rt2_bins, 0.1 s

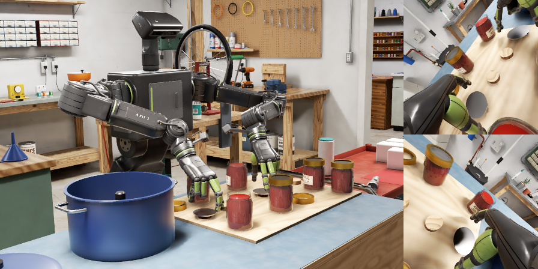R 519 -243 931, 1 -1 -100, 100 -4 1, 96, tips 15 -11 123, 24 105 125, 6 104 125, -10 40 66, -22 39 60. L 513 28 931, -1 0 -100, -89 47 1, 96, tips 15 11 123, 24 -104 125, 7 -104 125, -10 -40 66, -21 -39 59. Base. Camera 1518 -1282 1383, -69 71 -17, 72 69 -3

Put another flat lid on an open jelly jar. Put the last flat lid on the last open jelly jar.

0 128 127 121 128 128 128 58 128 130 128 128 126 128 128 126 128 128 128 128 128 128 128 130 128 121 128 128 128 56 128 126 128 128 130 128 128 130 128 128 128 128 128 128 128 128 128 128
